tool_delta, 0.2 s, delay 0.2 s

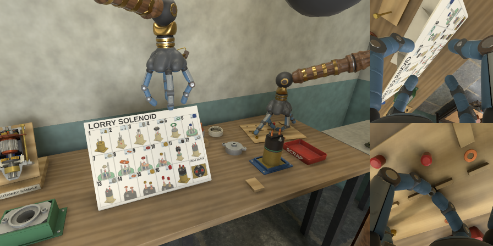R 495 559 1055, 0 100 0, 44 0 -90, 10, tips 0 -14 163, 144 0 159, 0 15 163, -145 0 159. L -63 250 713, 0 100 0, 99 0 16, 83, tips 0 51 179, 52 0 179, 0 -51 178, -52 0 179. Base. Camera 569, -1 43 90, 100 3 0

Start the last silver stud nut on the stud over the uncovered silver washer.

R500500483500500500490t500504498i485500510m500495496r514500510 L500500500500500500501i499500500m500500500r500500500 B500500500
